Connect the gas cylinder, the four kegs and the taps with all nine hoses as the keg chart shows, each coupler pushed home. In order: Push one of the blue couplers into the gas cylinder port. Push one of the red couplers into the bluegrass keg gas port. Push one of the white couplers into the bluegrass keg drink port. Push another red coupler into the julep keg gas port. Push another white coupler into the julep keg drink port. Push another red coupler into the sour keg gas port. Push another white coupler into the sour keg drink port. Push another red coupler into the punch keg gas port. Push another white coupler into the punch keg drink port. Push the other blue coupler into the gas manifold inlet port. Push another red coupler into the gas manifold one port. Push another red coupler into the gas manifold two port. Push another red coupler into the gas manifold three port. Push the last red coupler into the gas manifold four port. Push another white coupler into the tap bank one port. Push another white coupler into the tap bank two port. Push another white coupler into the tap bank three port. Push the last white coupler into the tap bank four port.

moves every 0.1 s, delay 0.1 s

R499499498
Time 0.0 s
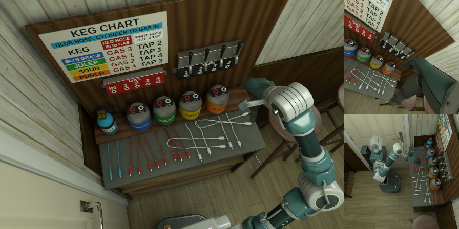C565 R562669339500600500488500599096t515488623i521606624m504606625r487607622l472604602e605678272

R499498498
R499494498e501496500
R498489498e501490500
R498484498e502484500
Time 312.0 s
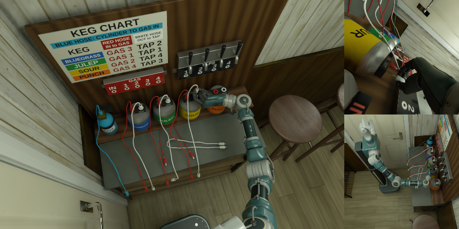C565 R532749398437506578422501437011t516534624i523560625m506559624r490543556l478542551e589745296

hold
hold
hold
hold
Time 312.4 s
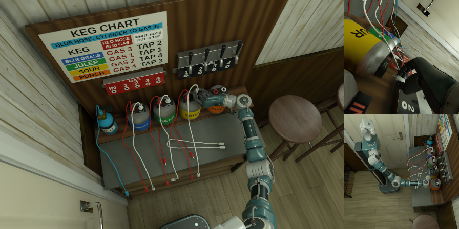C565 R532749398437506578422501437011t516534624i523560625m506559624r490543556l478542551e589745296

hold
hold
hold
hold
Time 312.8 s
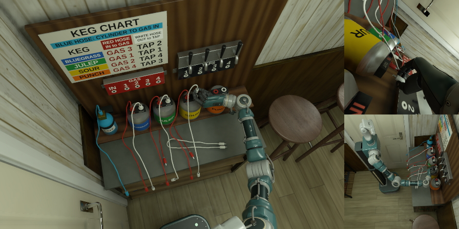C565 R532749398437506578422501437011t516534624i523560625m506559624r490543556l478542551e589745296

hold
hold
R499502498499500499500
R499506498498500497500
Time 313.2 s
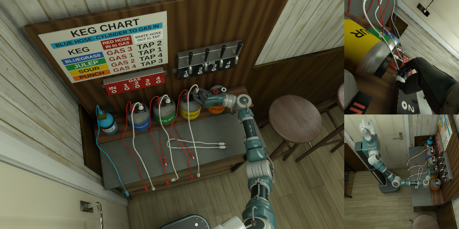C565 R532750398437507578422501437011t516534624i523560625m506559624r490543556l478542551e589745296

R499508498498500496500
R499508498498500497500
R499508498
R499508498
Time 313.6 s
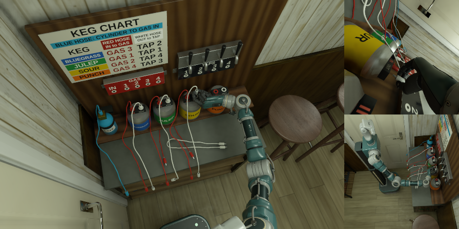C565 R532753398438512577422503437011t516534624i523560625m506559624r490543556l478542551e589744296

R499508498
R499509498
R499508498499500501500
R499508498
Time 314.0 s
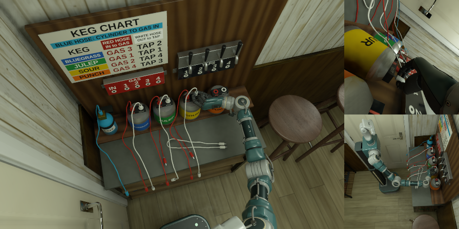C565 R532757398438511577422502437011t515534624i523560625m506559624r490543556l478542551e588745296

hold
R500505499499500500500
hold
hold
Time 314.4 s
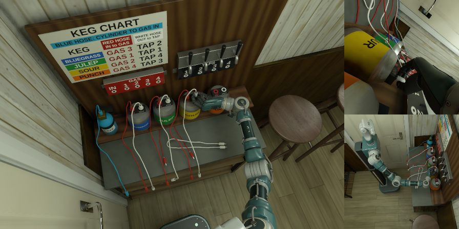C565 R531758398437511577423501437011t514534623i523560625m506560624r490543556l478542551e588745296

hold
Rt504519492i499494498
hold
hold
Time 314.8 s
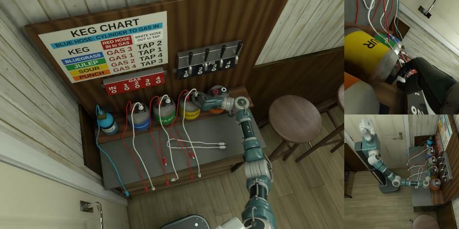C565 R531758398437511577423501437011t514535623i523560625m506560624r490543556l478542551e588745297

hold
hold
hold
hold
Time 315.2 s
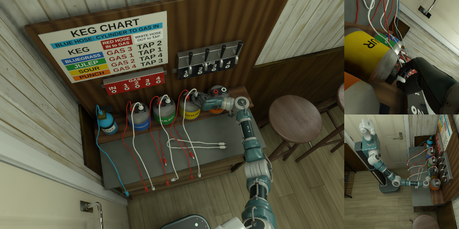C565 R531758398437511577422501437011t514535623i523560625m506560624r490543556l478542551e588745297

R499501498t502510497i500497499m500495498
Rt499500500i500499500m500499500
R500500498t500499500i500501500m500501500
R500499498498500499500t500499500i500502500m500502500
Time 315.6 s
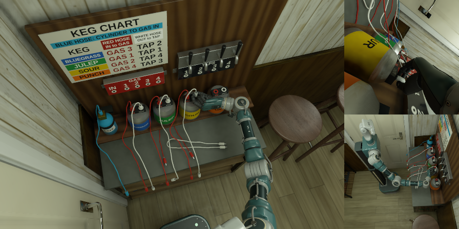C565 R531758398437512577423501437013t514533623i523561625m506561625r490543556l478542551e588745296

R500495499493499498500t501499500i500502500
R500491499487498497500
R500488499483498496500
R499489499482498496500e497483516
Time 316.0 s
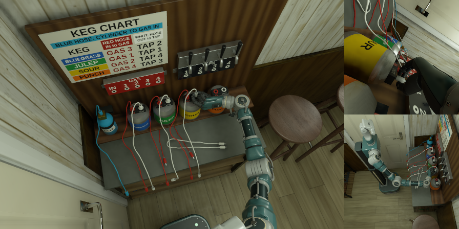C565 R532756398437526573424493436016t515532623i523563625m506563625r490543556l478542551e589741299

R499488500481497496500e493480518
R498489500481497495500r500500501l500500501
R499489501481497495500t500498500i500501500m500501500r500498504
R500490500481497495500r500499504l501498505
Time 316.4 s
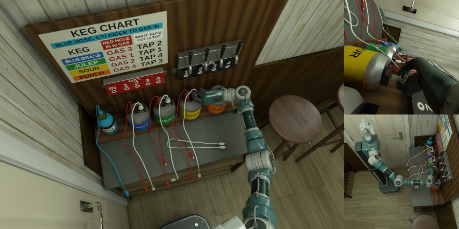C565 R532753398436548560425480437016t515532623i523563625m506563625r490542557l478542552e587733306

R499489500481497496500t500498501i500502501m500502501r500498507l500499503
R499490500483497496500r500499505
R499493500489498497500r500500503l501498503
R499496498t501499500r500500502l501498503
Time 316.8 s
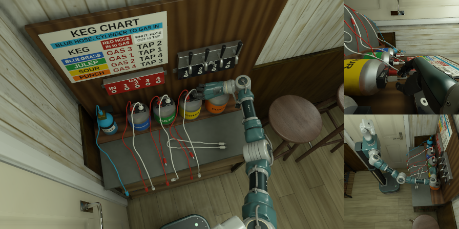C565 R532751398437562546426470439020t514529624i523565626m506564625r490540563l478540555e581722314

Rr500500502l501499503
hold
Rr500500501l500500501
Rl500500501
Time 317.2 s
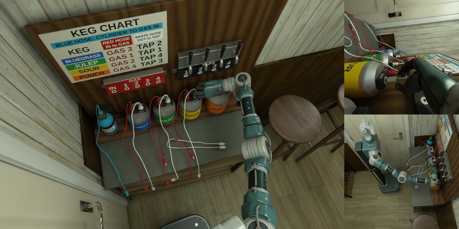C565 R532750398437564545426469440021t515529624i523565626m506564625r490541565l479539558e581722314

R498499497
hold
hold
R499499497
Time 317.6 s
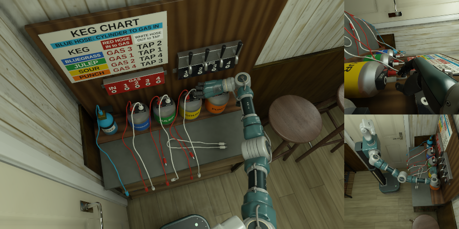C565 R531750398437564545426469440021t515529624i523565626m506564625r490541566l479539559e581722313

Rm500501499
hold
hold
hold
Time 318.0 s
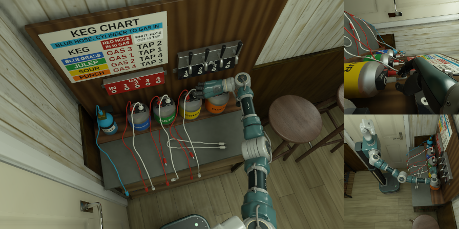C565 R531750398437564545426469440021t515529624i523565626m506565624r490541566l479539559e581723313

Rm500501501
hold
hold
Rt500502500i500496499m500499500
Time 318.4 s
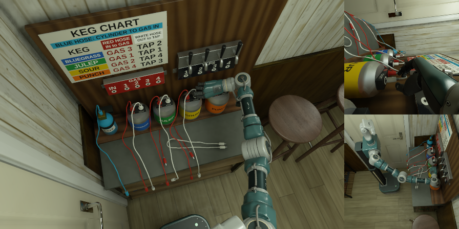C565 R531750398437564545426469440021t515529624i523565626m506565625r490541566l479539559e581723313

R499499496t500504500i500494499m500496500
Rt500504500m500496500
R500499496t500504500i500496500m500496500
Rt500504500i500497500m500495500
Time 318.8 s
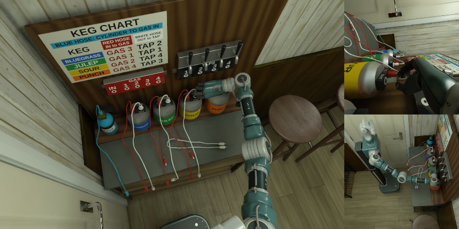C565 R531750398437563545426469440012t515533624i523559625m506561625r490541566l479539559e582723313

R499499497t500504500i500496500
Rt500504500i500496500m500495500
Rt500502500i500496500m500495500
R502501498t500499500i500496500m500495500
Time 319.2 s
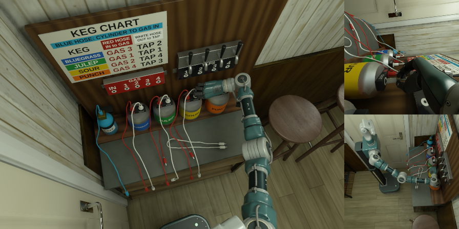C565 R531750397437563545426469440005t515535625i523554625m507557626r490541566l479539559e582723313

R503503499i500496500m500494499
R503506499i500496500m500493499
R500507498i501500500m500493499
R500510498i500501500
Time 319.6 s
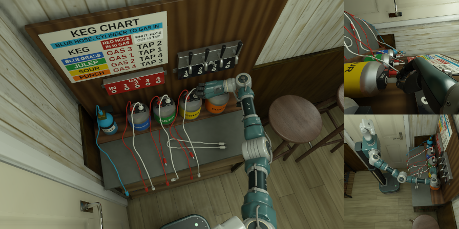C565 R532751398436563545427469440003t514533625i524551626m507552626r490541566l479539559e581723313

R500512499t501509498i499496499m499496498
R501513499t502510497m499496497r500500498l500501498
R500514499t503510498i498492498m499495497r500500497
R500515499t504510498i498491497m499493497l501500497
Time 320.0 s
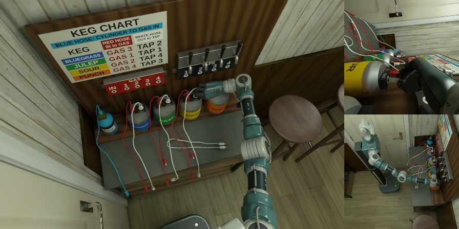C565 R533753398436562545427469439003t511536623i525555627m507553627r490541565l478539558e580722314

Rt506510498m499491496r500500497l501501498
R499511498t507511497i497489496m499490495r500500497l501501498
R498507498t507512497i497488496m499489495l500500498
R498503498t507513496m499489494r500501497l500500498
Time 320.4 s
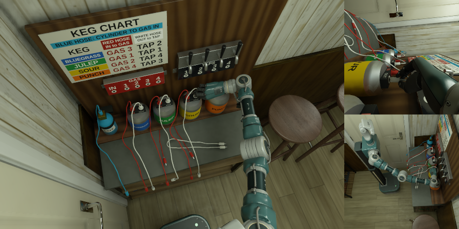C565 R533753398436562545427469439002t509538623i525554627m506554627r490541561l479540555e580722314

R498500498t507514495i496488495m499488494l500500498
R498500498t508516495i496488495m499487494l500501498
R499500498t508517494i496487495r499501498
hold
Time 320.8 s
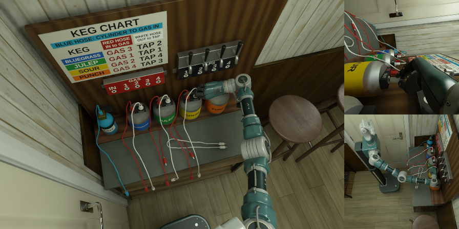C565 R532753398437563545426469440001t509538623i525553626m505554627r490541559l479541553e580722314

Rt508518494m501487493r500501498l500501499
hold
Rt507512496i496493497m500493495r500500501l500500501
Rt505501499i498503499m498504498r500500504
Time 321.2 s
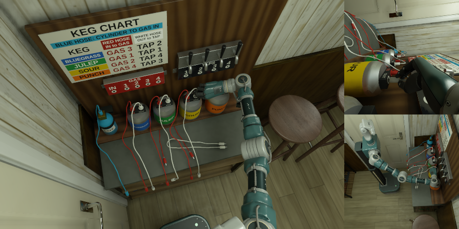C565 R532752398437563545426469440001t510537624i526553626m509553627r490542557l478542552e581722314

Rt505493501i498510499m499510498r500498508l500499504
R499500497t506490502i499509499m500511499l501498506
Rt506490502i499510499m500509499
Ri499505500m499504500r500500502
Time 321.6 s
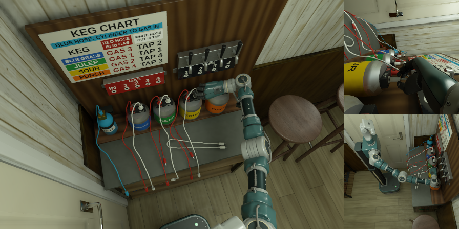C565 R532753398437564545426469440020t515529625i524564625m507565625r490540565l479539558e581723313

Rt500499500i500501500m499500500l500500502
Rm500499500l500500501
R499498498t499501500
R499497498
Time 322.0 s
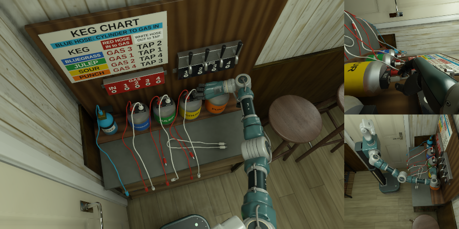C565 R533753398437563545426469440022t515528625i524565625m506565625r490541566l479539559e581723313

R497493497
R495489497
R496491497
hold
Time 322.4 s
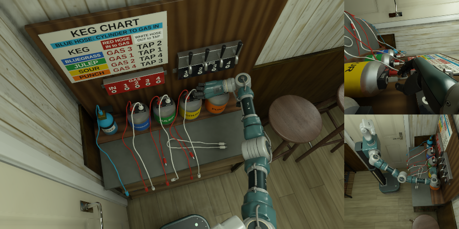C565 R532750398437564545426469440022t515528625i524565625m506565625r490541566l479539559e581722313

hold
hold
hold
hold
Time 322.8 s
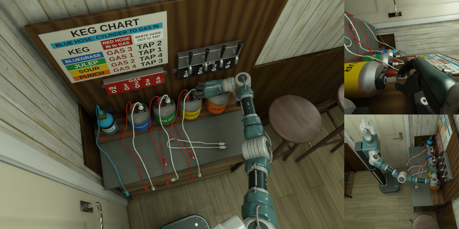C565 R532750398437564545426469440021t515528625i524565625m506564625r490541566l479539559e582723313

Rm500501501
hold
hold
hold
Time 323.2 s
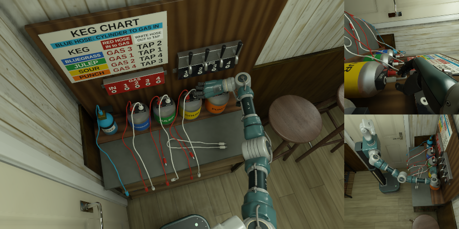C565 R532750398437564545426469440021t515528625i524565625m506564626r490541566l479539559e582723313

hold
hold
hold
hold
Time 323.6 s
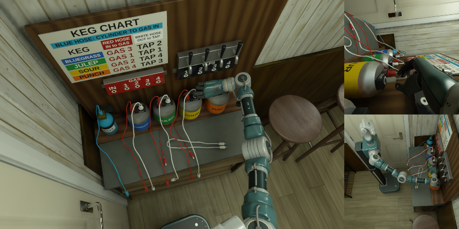C565 R532750398437564545426469440021t515528625i524565625m506564626r490541566l479539559e581723313

hold
hold
hold
Rm499501500
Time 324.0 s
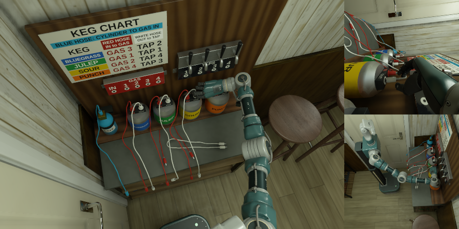C565 R531750398437564545426469440021t515528625i524565625m506564626r490541566l479539559e581723313

hold
hold
Rm500502500
hold
